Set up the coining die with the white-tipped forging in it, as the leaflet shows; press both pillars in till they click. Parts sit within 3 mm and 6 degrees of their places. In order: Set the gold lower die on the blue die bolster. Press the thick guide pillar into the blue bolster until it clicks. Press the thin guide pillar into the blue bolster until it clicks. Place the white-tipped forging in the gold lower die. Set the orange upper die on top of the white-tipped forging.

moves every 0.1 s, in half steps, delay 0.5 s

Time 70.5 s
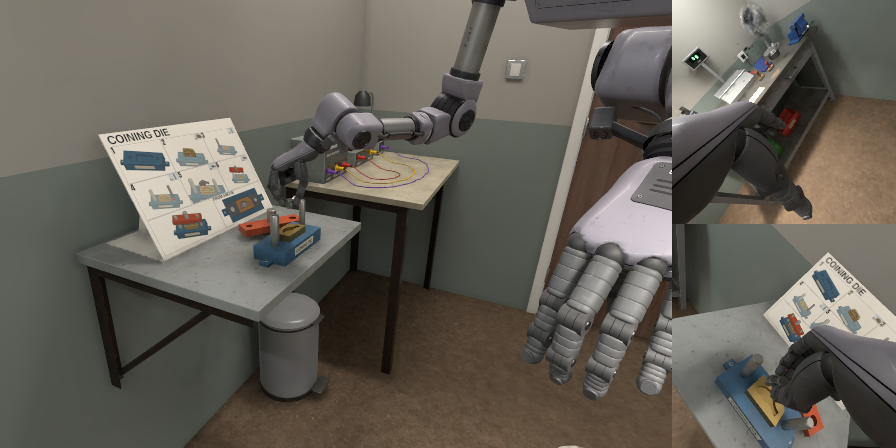C522 R477575471500600499402500520015t515530624i522560625m505561625r488543556l472540551e574528503 L553549318500600500581500559096t515512623i526395624m505394625r484394622l460398603e627524386

R500516500
R500504500
hold
hold
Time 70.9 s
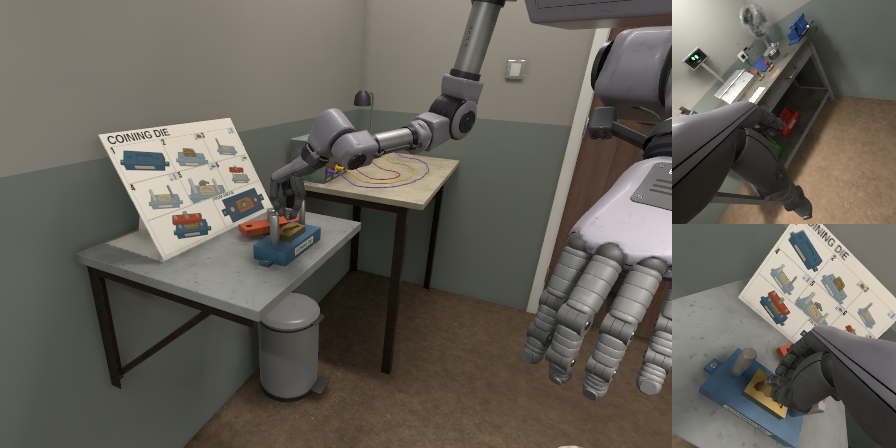C522 R476585474500600500408500539015t515530624i522560625m505561625r488543556l472540551e572528500 L553549318500600500581500559096t515512623i526395624m505394625r484394622l460398603e627524386

hold
hold
hold
hold
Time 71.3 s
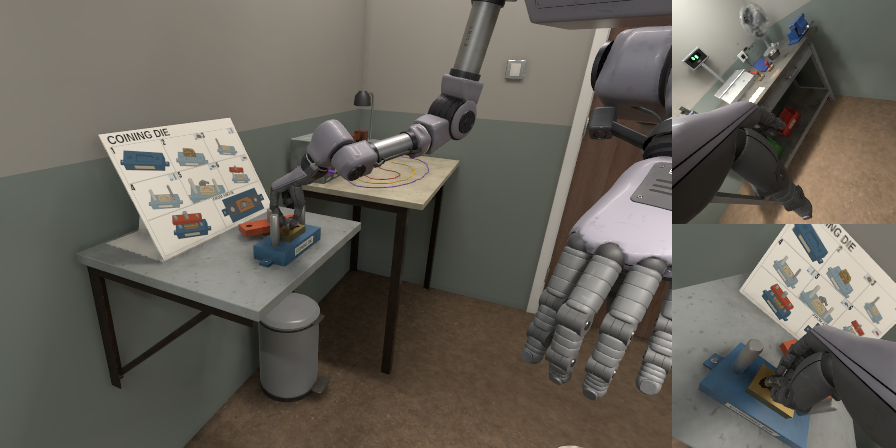C522 R476588474500600500408500538015t515530624i522560625m505561625r488543556l472540551e572528500 L553549318500600500581500559096t515512623i526395624m505394625r484394622l460398603e627524386

R499500497500498504500
R500502496501496507500
R502506496501496507500
R501508498
R498508499i500495499m500492496
R498506499t501510497i500496499m500494497
R500504500t500503499i500499499m500498499
Rt500499500i500500499m500501500
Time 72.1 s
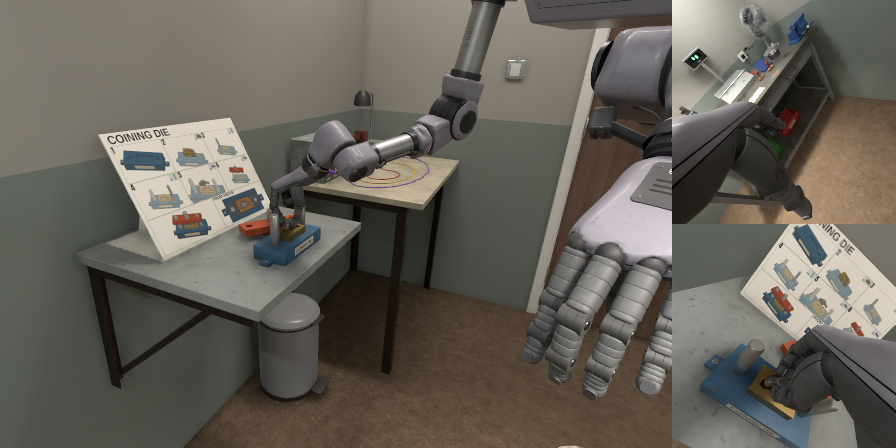C522 R476589474497600501407497537015t515530624i522560625m505561625r488543556l472540551e573528500 L553549318500600500581500559096t515512623i526395624m505394625r484394622l460398603e627524386

R500502500i500501500
Rm500501500
Rt500499500i500501500m500501500
Rt500497500i500504500m500505500r500500501l500500501
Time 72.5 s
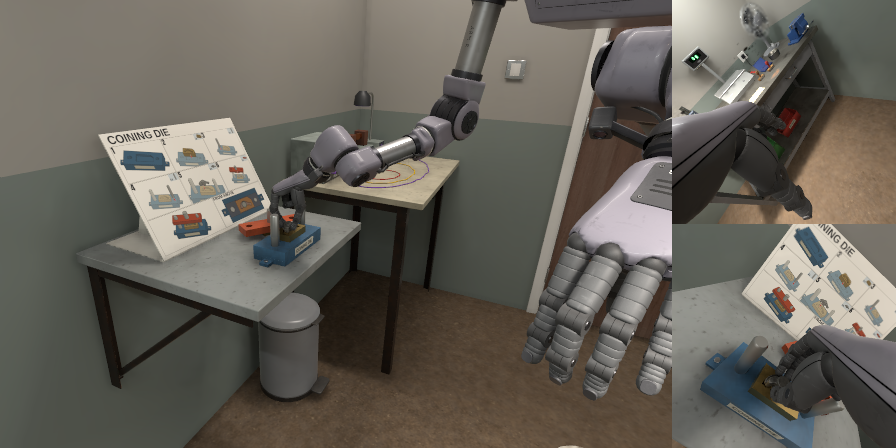C522 R476590474496600501407496536016t515530624i522560625m505561625r488543556l472540551e573528499 L553549318500600500581500559096t515512623i526395624m505394625r484394622l460398603e627524386

Rt500493500i501508500m500508500r500498504l500498504
Rt500491500i501511501m500510500r500499505l500499504
Ri501510501m500508501r500499505l500499505
Rm500505500r500499505l500499505
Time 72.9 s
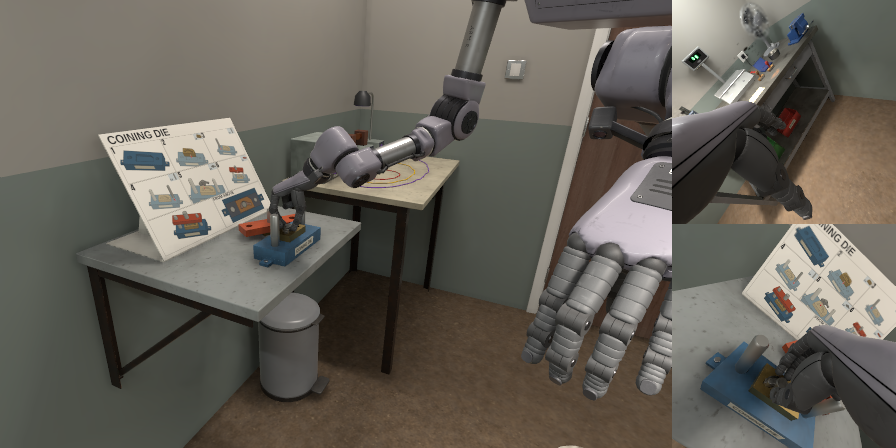C522 R476590474496600501407496536018t515529624i522561625m505563625r488543556l472540551e573528499 L553549318500600500581500559096t515512623i526395624m505394625r484394622l460398603e627524386

Rm500502500r500499505
hold
R499500502501500498500t500503500i500497500m500498500l500500501
R500500504500500496500t500506500i499494500m500495500
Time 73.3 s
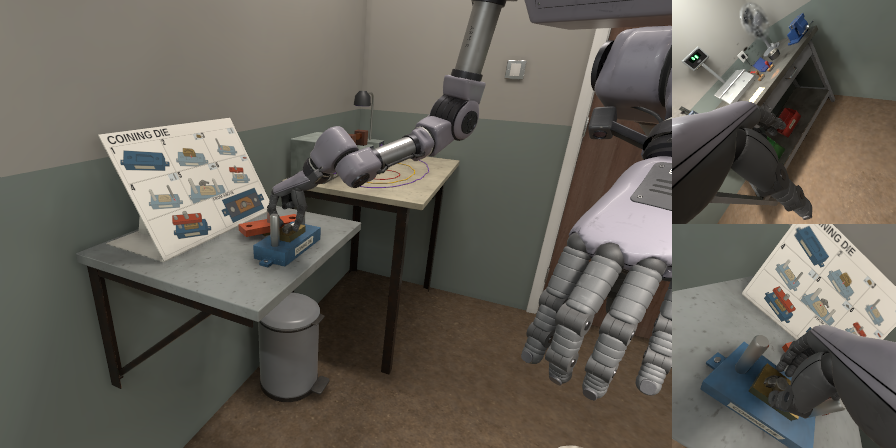C522 R476590474496600501407496536036t515521624i523571625m505572625r488541560l473539554e573528499 L553549318500600500581500559096t515512623i526395624m505394625r484394622l460398603e627524386

R500500504499502493500i499494500
R498500504498502495500t500504500i499494500m500495500
Rt500504500i499494500m500495500
R500500500t500504500i499494500m500495500
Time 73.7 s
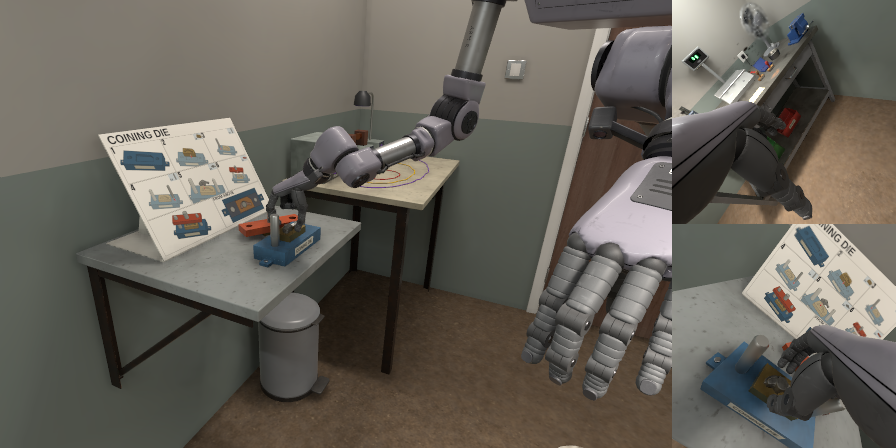C522 R476591474496600501407496536041t515519624i523575626m505575625r489540565l473538559e573528499 L553549318500600500581500559096t515512623i526395624m505394625r484394622l460398603e627524386

Rt500504500i499494500m500495500
Rt500504500i499493500m500495500
Rt500504500i499493499m500495500
Rt499500500i500498499m500495500
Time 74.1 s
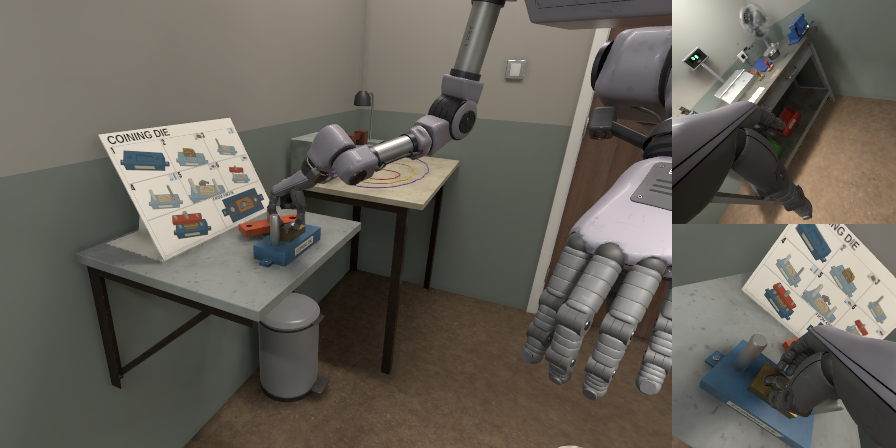C522 R476591474500600500407500537026t515526624i522566626m505568625r489540566l473538559e572528500 L553549318500600500581500559096t515512623i526395624m505394625r484394622l460398603e627524386

Rm500495500
Rt500505499i500496499m500499499
Rt501512497i499494498m500498498r500500499l500500499
Rt502514497i499493499m500497498r500500497l500500497
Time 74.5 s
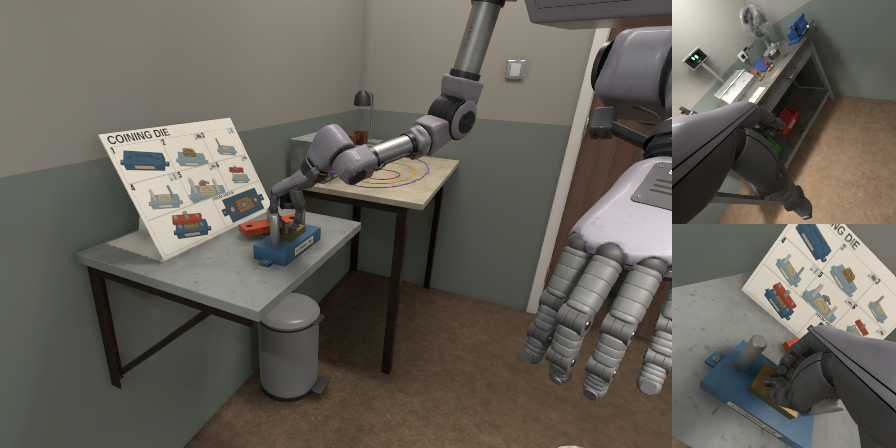C522 R476591474500600500407500537017t515529625i522560626m505562625r489540566l473538559e572528500 L553549318500600500581500559096t515512623i526395624m505394625r484394622l460398603e627524386

Ri499494498m500496498
Rt502513496i499492497m500495498r500500497l500500498
Rt502513496i499491497r500500497l500500498
Rt502514496l500500498
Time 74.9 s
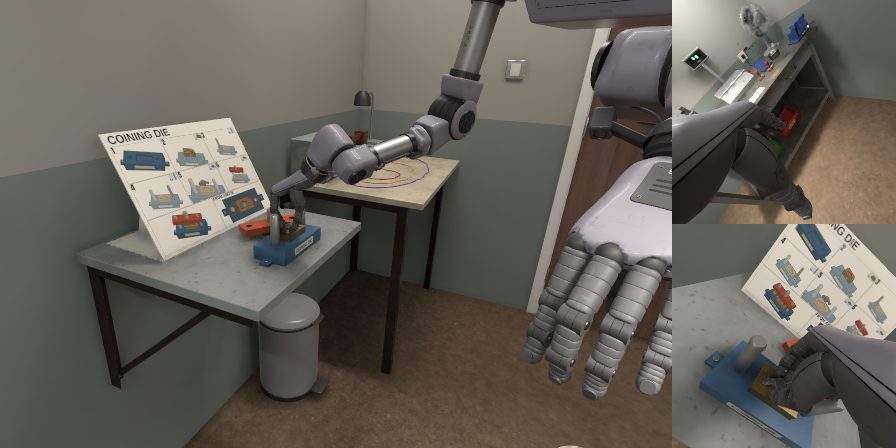C522 R476590474500600500407500537014t515529625i521558625m505560625r489540565l473538559e572528500 L553549318500600500581500559096t515512623i526395624m505394625r484394622l460398603e627524386

R504502502500502500500m500494498r500500497l500500498
R504504502500504500500t501510497i499493497m500496498
R504504502t500503499i500498499m500499499r500500501l500500501
Rt500499500i500501500m500501500
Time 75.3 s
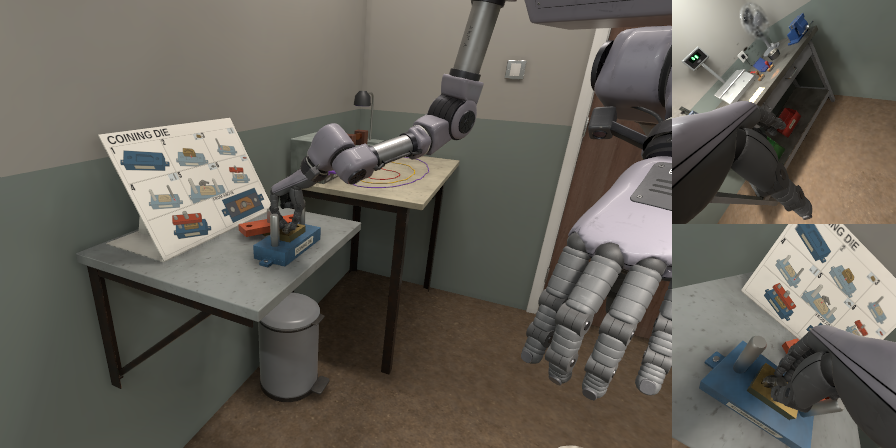C522 R476590474500600500407500537013t515531624i521558626m505560625r489541561l473538556e572528500 L553549318500600500581500559096t515512623i526395624m505394625r484394622l460398603e627524386

hold
Ri500501500m500501500
Rt500499500i500502500m500502500
Rt500497500i500504500m500504500
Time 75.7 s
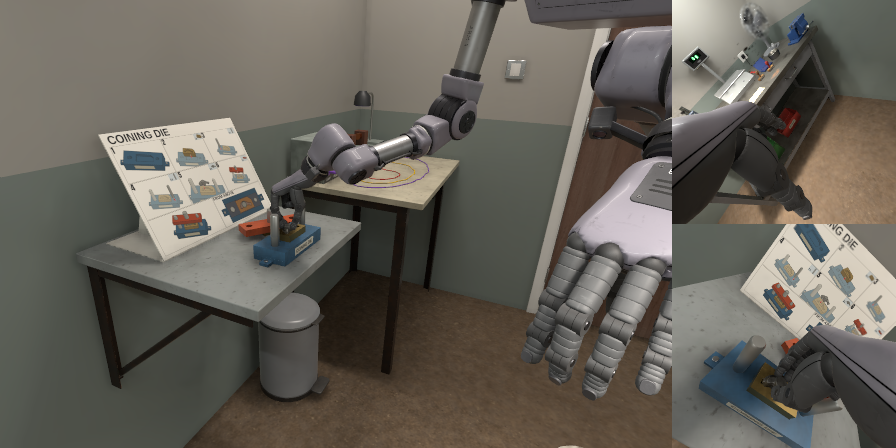C522 R476590474499600500408499539013t515531624i521558625m505560624r489540559l473538554e572528500 L553549318500600500581500559096t515512623i526395624m505394625r484394622l460398603e627524386

Rt500493500i501509500m500509501r500500502l500500501
Rt500491500i501514499m500510501r500500503l500500503
Rt500491500i501513500m500510501r500500504
Rt500495500i501507500m500506500l500500502
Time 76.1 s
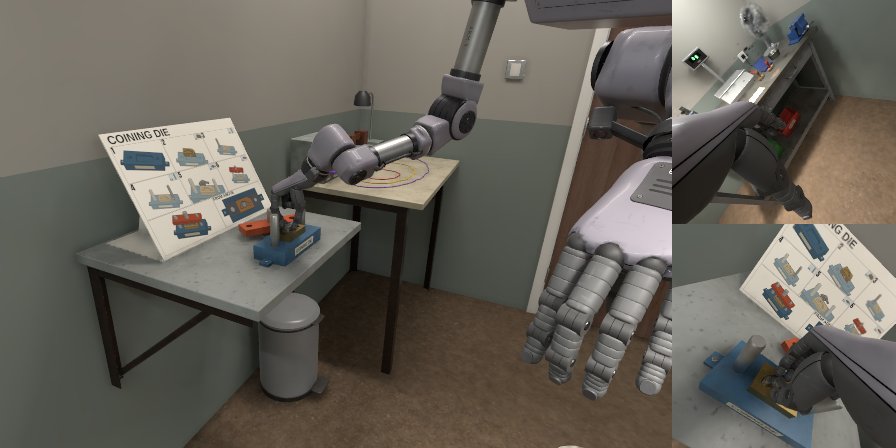C522 R476590474499600500408499539016t515529624i522560626m505561624r489541561l473538555e572528500 L553549318500600500581500559096t515512623i526395624m505394625r484394622l460398603e627524386

Rt500498500r500500502l500500501
Ri500499500l500500501
hold
hold
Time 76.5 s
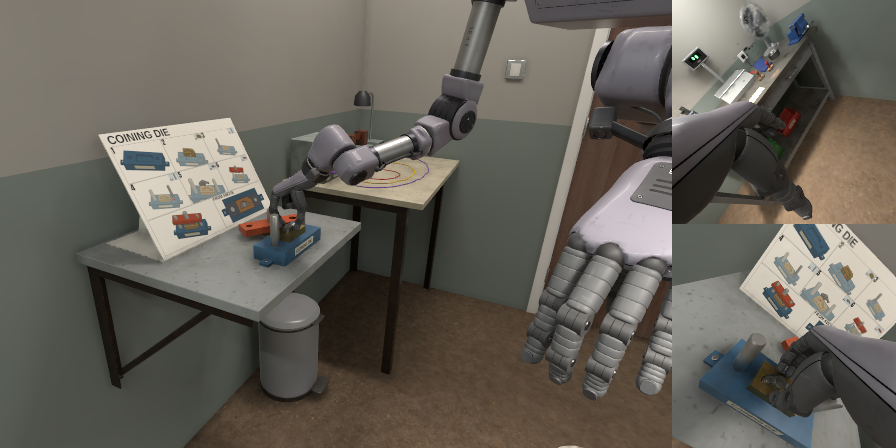C522 R476591475500600500408500539035t515521625i523572625m505571625r489540563l473538557e572528500 L553549318500600500581500559096t515512623i526395624m505394625r484394622l460398603e627524386

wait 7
R500488500
R499472502
R498446505
R495428511501498498500t500502500i500499500m500499500
R488432521501484498500t501505500i500498500m500498500
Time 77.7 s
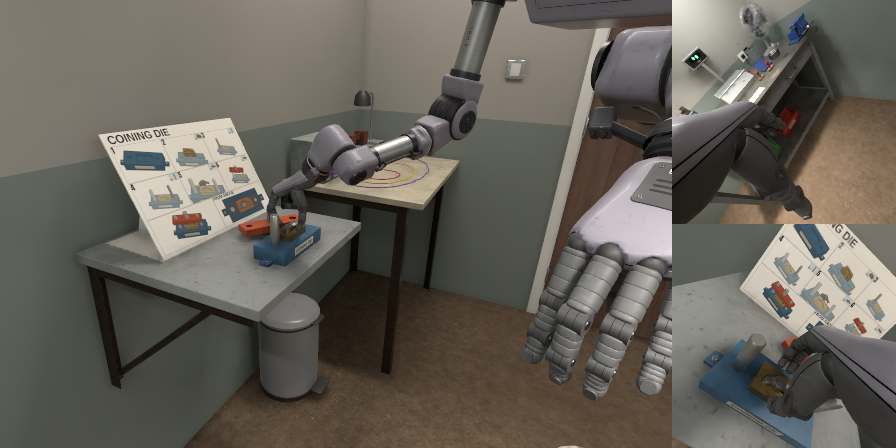C522 R476591475500600500408500539042t515518624i523575625m505575625r489540566l473538559e572528500 L553549318500600500581500559096t515512623i526395624m505394625r484394622l460398603e627524386

R483452528500466500500t500502500i500499500m500499500
R483470532500448500500
R486482527500436500500t500499500
R488490523500432500500
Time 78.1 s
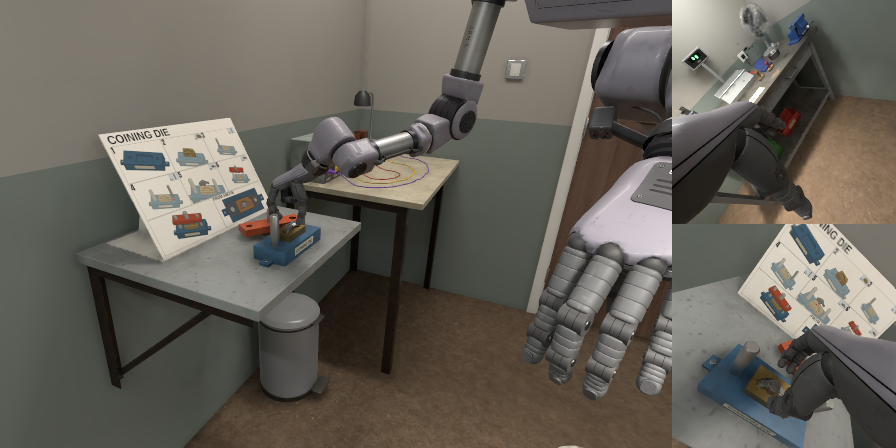C522 R476580476500600500408500538042t515518625i523575625m505575625r489540566l473538559e572527503 L553549318500600500581500559096t515512623i526395624m505394625r484394622l460398603e627524386

R488494523498432499500
R486498527498434499500
R485498528498432499500
R485500528500432500500
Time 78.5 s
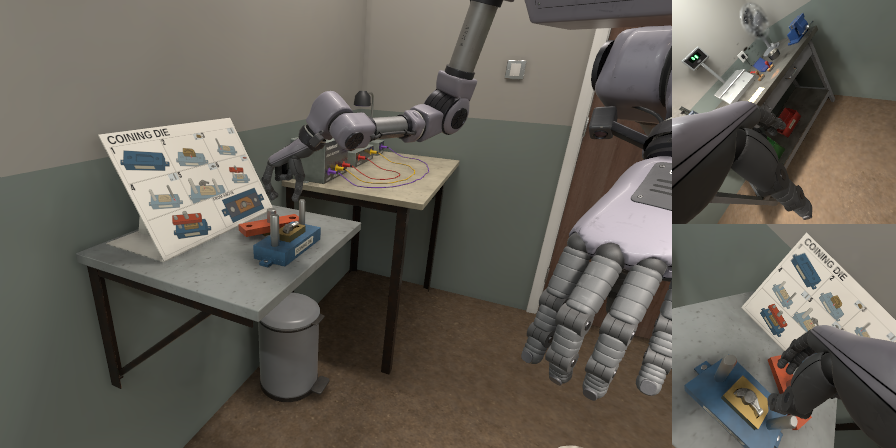C522 R473573481500600501400500505038t515520625i523574625m505574625r489540566l473538559e570524519 L553549318500600500581500559096t515512623i526395624m505394625r484394622l460398603e627524386

R485502528500434500500
R485504528498432499500
R482504529498432499500
R482506531500432500500
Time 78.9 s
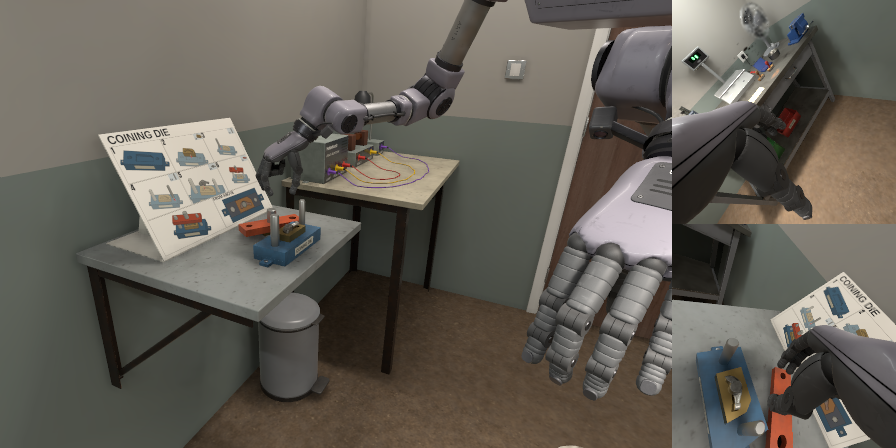C522 R470572486500600500407500463039t515520625i523574625m505574625r489540566l473538559e562514537 L553549318500600500581500559096t515512623i526395624m505394625r484394622l460398603e627524386

R482510529501434498500
R483522528499444497500
R484534526498456499500
R492542518498474499500
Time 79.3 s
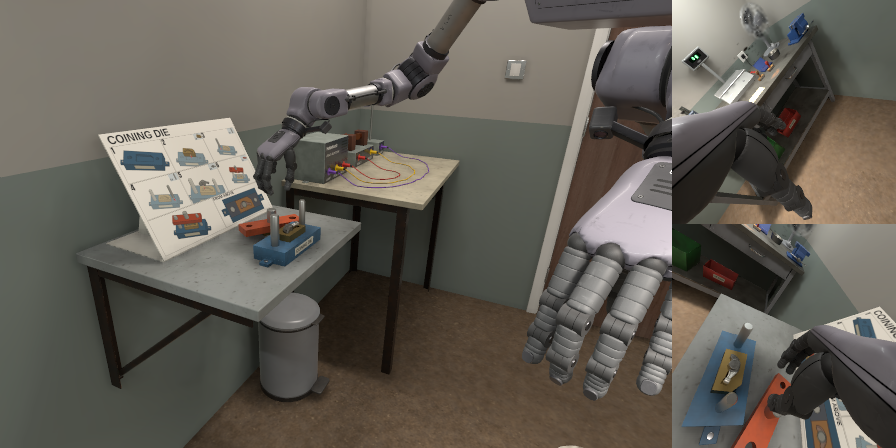C522 R467573492500600500441500419039t515520625i523574625m505574625r489540566l473538559e551503545 L553549318500600500581500559096t515512623i526395624m505394625r484394622l460398603e627524386

R498540510500490500500
R498528504
R500514500
hold
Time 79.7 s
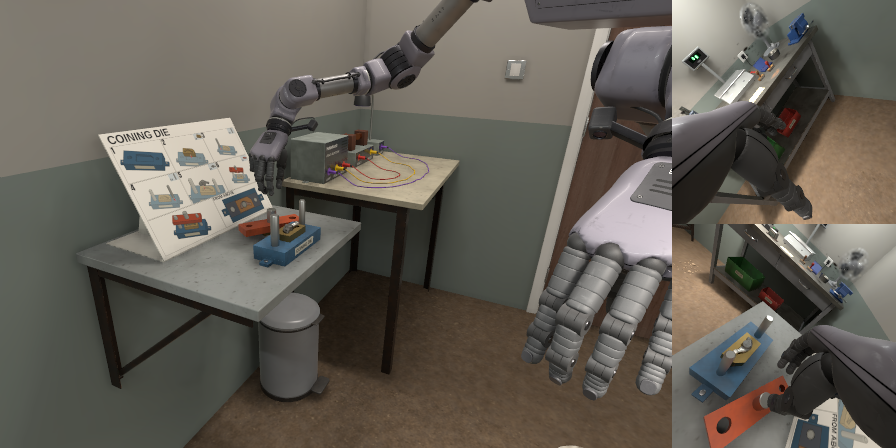C522 R464576498500600500474500403039t515520625i523574625m505574625r489540566l473538559e540502539 L553549318500600500581500559096t515512623i526395624m505394625r484394622l460398603e627524386

R500502500
hold
hold
hold
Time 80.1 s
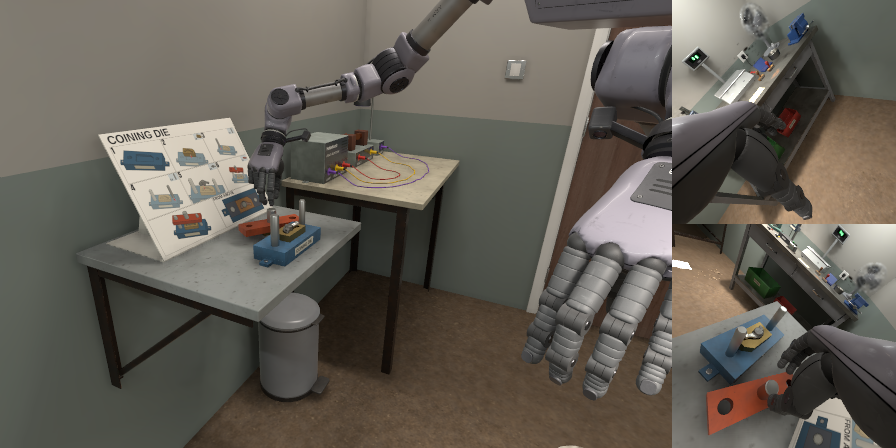C522 R463583500500600500482500402039t515520625i523574625m505574625r489540566l473538559e538504533 L553549318500600500581500559096t515512623i526395624m505394625r484394622l460398603e627524386

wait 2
R499510502
R499522502
R500532500
R500536500t500502500i500498500m500499500
R500538500t500505500i500495500m500495500
R501534498t500505500
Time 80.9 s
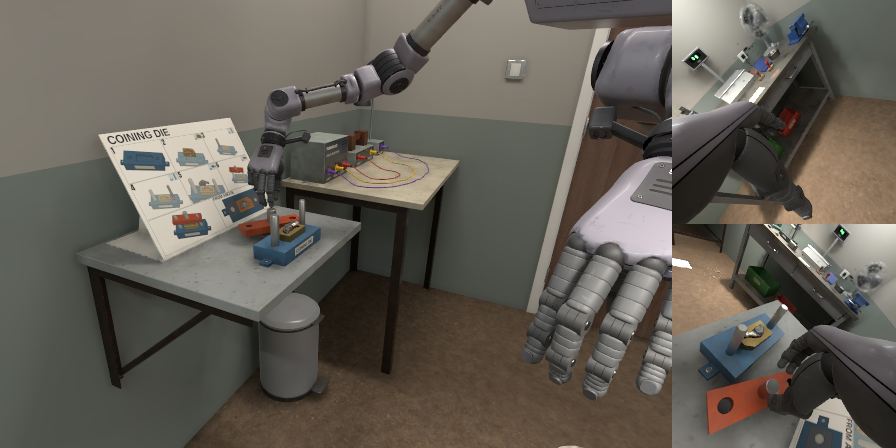C522 R463584500500600500481500402039t515520625i523574625m505574625r489540566l473538559e538504533 L553549318500600500581500559096t515512623i526395624m505394625r484394622l460398603e627524386

R502524501t500505500i500495500m500495500
R500514500t500505500i500495500m500495500
R499506502t500505500i500495500m500495500
Rt500505500i500495500m500495500
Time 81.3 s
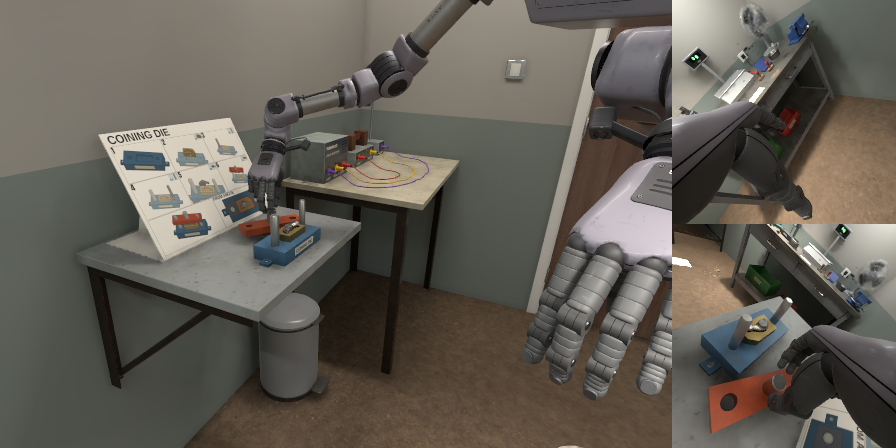C522 R463591500500600500481500402035t515522625i523571625m505572625r489540566l473538559e536506527 L553549318500600500581500559096t515512623i526395624m505394625r484394622l460398603e627524386

Rt500500499i500495500m500495500
Rt501510497i500495498m500495498
Rt503532487i499485494m500486493r500500498l500500498
Rt507549472i498476489m500477487r500500497
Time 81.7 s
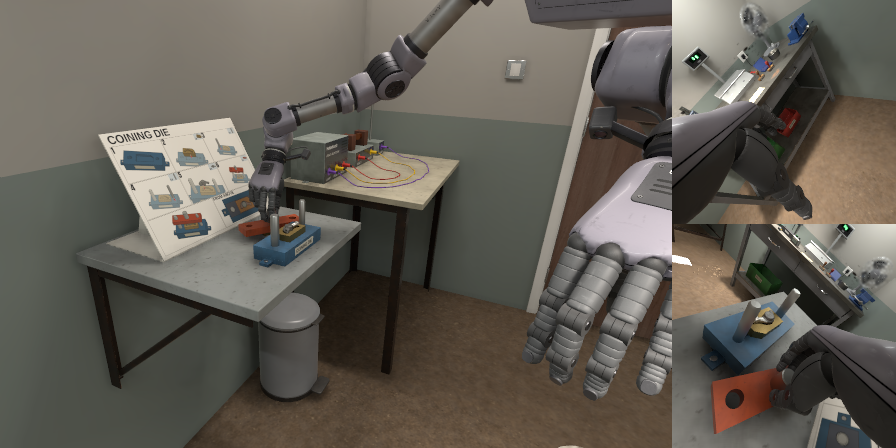C522 R463595500500600500481500402022t515528625i522565625m505565625r489540566l473538559e534507523 L553549318500600500581500559096t515512623i526395624m505394625r484394622l460398603e627524386

Rt508551466i498472487m500474485r500500497l500500497
Rt508551466i498471486m500473484r500500497
Rm500472484r500500497l500500498
Rr500500497l500500498
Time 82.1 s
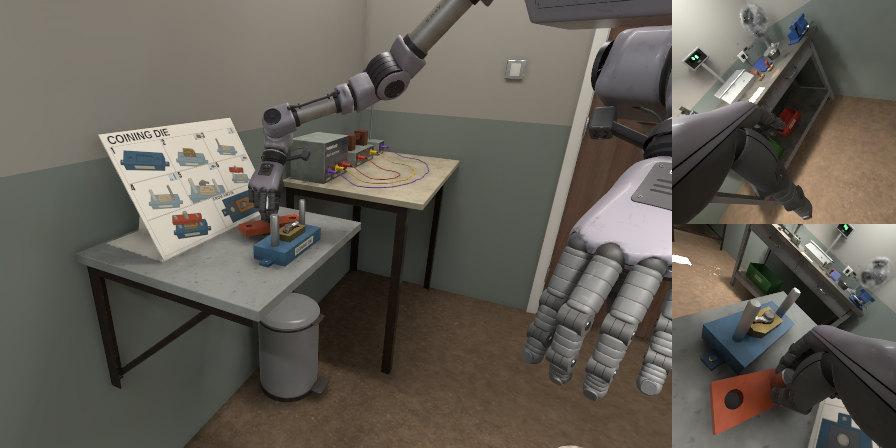C522 R463595500500600500481500402017t515531624i522562625m505563625r489540565l473538559e534507523 L553549318500600500581500559096t515512623i526395624m505394625r484394622l460398603e627524386

R498500499t509550466r500501497l500500498
R496498498
Rr500501498l500501498
hold
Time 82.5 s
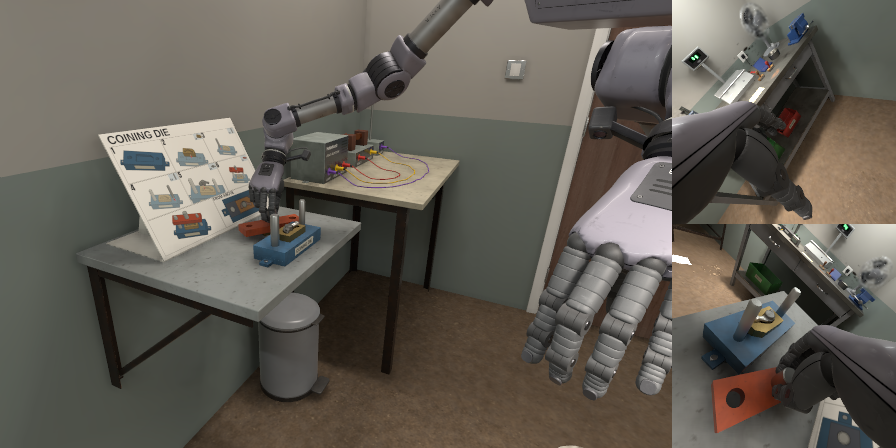C522 R463595500500600500481500402015t515533624i522562625m505563625r489541561l473538556e534507523 L553549318500600500581500559096t515512623i526395624m505394625r484394622l460398603e627524386

Rr500501498l500501498
hold
hold
R496494498
R496492498
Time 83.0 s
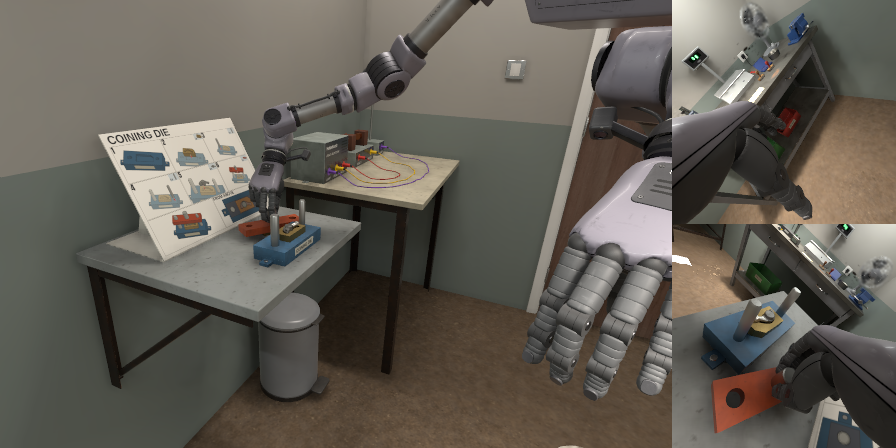C522 R463595500500600500481500402015t515533624i522562625m505563625r488542556l472539552e534507523 L553549318500600500581500559096t515512623i526395624m505394625r484394622l460398603e627524386

hold
R496490498
R496488498
R496488500
R495486502
R495480502m500471483l500501499
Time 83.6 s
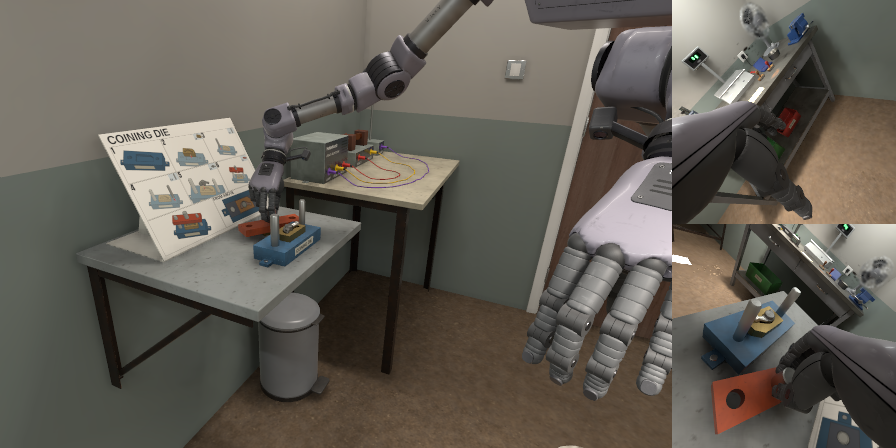C522 R463595500500600500481500402015t515533624i522562625m505563625r488543556l472539551e534507523 L553549318500600500581500559096t515512623i526395624m505394625r484394622l460398603e627524386

R496472500
R495458502
R495430502
R496406500
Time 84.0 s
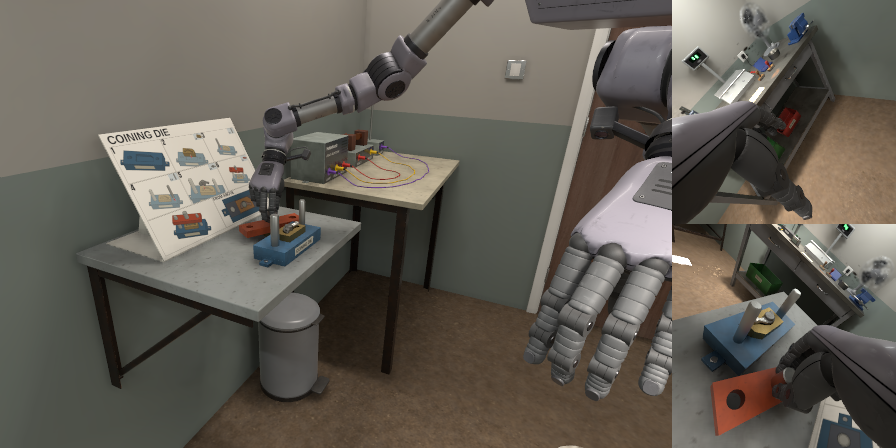C522 R463595500500600500481500402015t514533623i522562625m505564625r488543556l472539551e535507524 L554549318500600500581500559096t515512623i526395624m505394625r484394622l460398603e627524386

R497392497
R501402487500504500500
R508420477500514500500
R512446473497530501500
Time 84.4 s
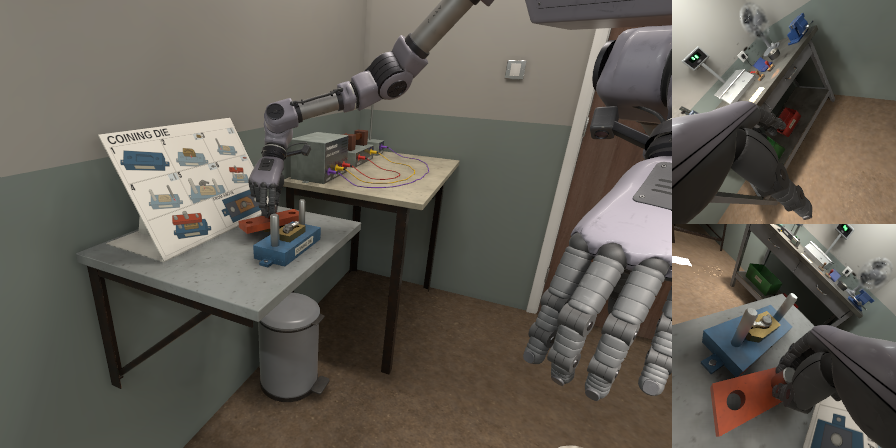C522 R463587500500600500481500402015t514533623i522562625m505564626r488543556l472540550e537505531 L554549318500600500581500559096t515512623i526395624m505394625r484394622l460398603e627524386

R510468478497546501500
R506480481497558501500m500470482
R504484482499560502500
R506484483499560502500
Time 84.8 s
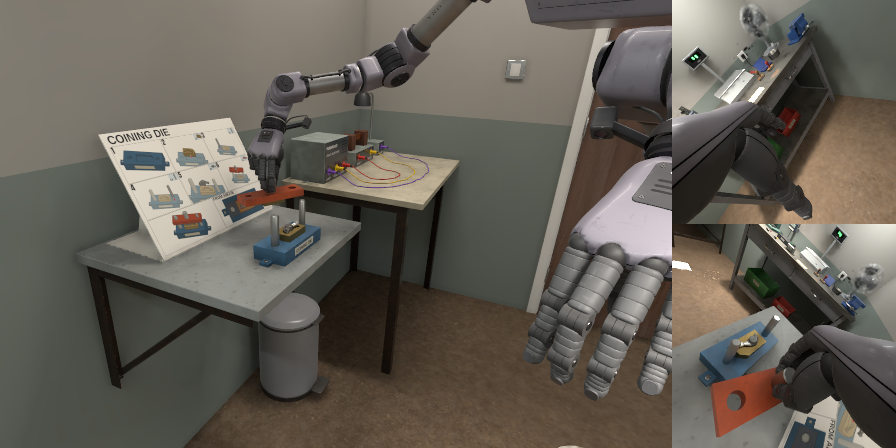C522 R464569498500600501477501403015t514533623i522562625m505564626r488543556l472540550e541497545 L553549318500600500581500559096t515512623i526395624m505394625r484394622l460398603e627524386

R505486485499560502500
R505488485499560502500
R503490484499562502500
R505490485499562502500
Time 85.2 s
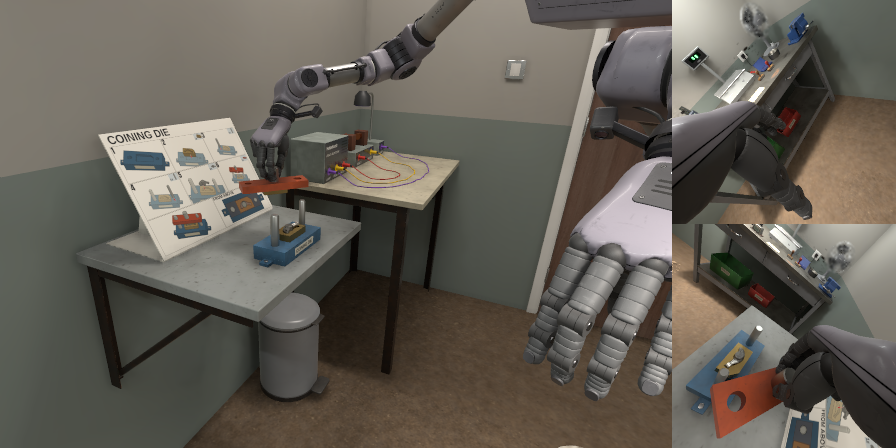C522 R466565494500600500447500415015t514533623i522562625m505564626r488543556l472540550e548496551 L554549318500600500581500559096t515512623i526395624m505394625r484394622l460398603e627524386

R506490483499562502500
R506490483501560503500t511550467m500470481
R504490482501562503500
R506492481501562503500
